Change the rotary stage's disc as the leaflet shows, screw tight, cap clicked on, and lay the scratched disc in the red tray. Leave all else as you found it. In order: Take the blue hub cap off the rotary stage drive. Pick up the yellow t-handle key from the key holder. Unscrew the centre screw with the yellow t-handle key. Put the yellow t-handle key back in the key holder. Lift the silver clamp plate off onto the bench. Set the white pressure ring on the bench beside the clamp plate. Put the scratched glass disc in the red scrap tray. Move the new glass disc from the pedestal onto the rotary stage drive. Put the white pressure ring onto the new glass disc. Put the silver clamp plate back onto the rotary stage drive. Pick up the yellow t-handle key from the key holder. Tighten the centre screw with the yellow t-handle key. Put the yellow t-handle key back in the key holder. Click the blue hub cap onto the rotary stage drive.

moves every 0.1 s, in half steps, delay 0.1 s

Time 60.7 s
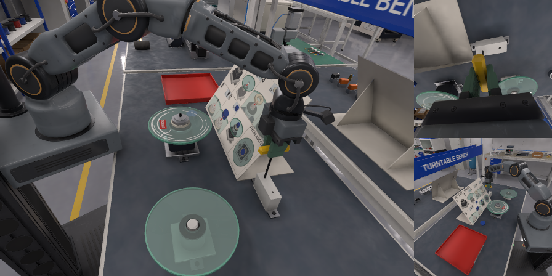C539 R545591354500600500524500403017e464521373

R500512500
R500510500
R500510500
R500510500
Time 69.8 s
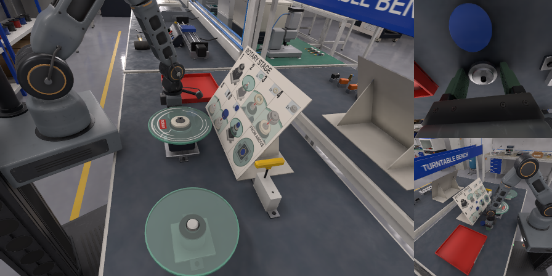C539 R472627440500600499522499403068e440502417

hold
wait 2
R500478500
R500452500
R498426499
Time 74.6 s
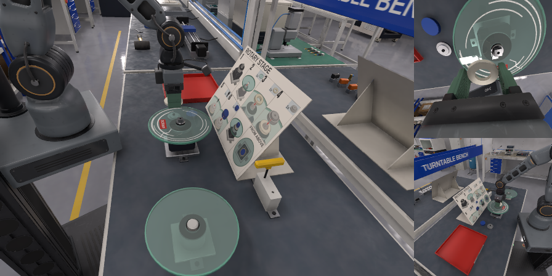C539 R476589407500600499522499403057e413485391

R437504587
R437506587
R438514583
R444538574
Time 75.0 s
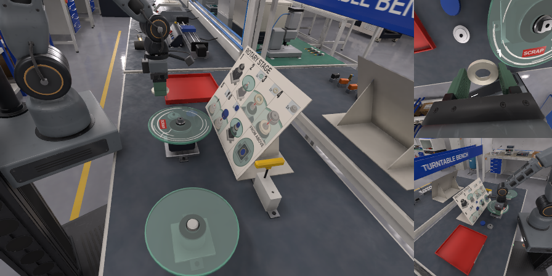C539 R462590425501600499522499403057e408484392

R455564559
R475588535
R490602515
R498604506502500501500
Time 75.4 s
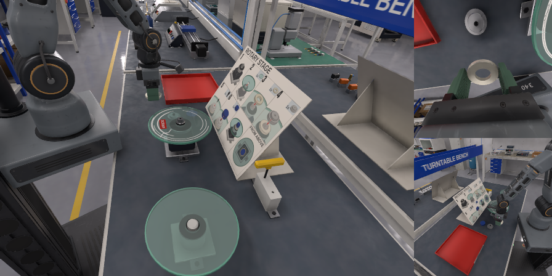C539 R455604436500600499522499403057e414486401

R499594502
R500574500
R501554498
R501538498
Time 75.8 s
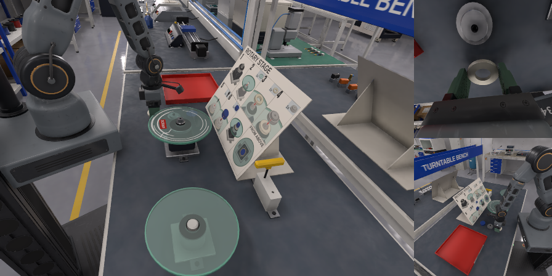C539 R454622436500600500522500403057e428494413

R501528498500500500519
R500516500
R500506500
hold
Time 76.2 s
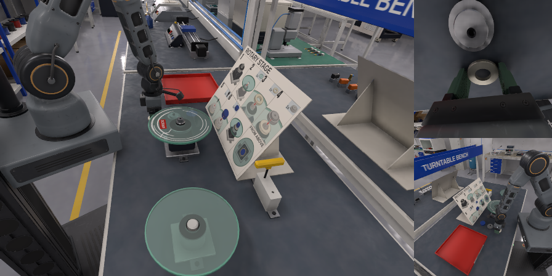C539 R455627436500600499522500403058e433497417

hold
hold
hold
hold
R500476500
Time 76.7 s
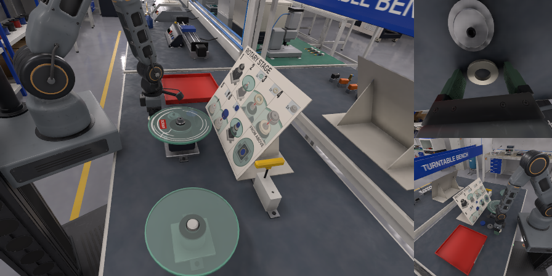C539 R454627436500600499522500403076e433497417

R500448500503500499500
R500420500505502498500
R500404500509502499500
R499392502511504500500
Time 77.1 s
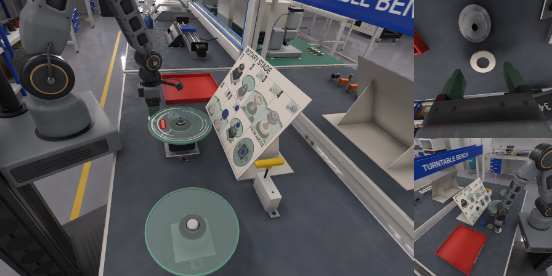C539 R455615436501600502522502402076e425491410

R499388502513504501500
R501386498513504499500
R505390493515506500460
R511408478524508499460
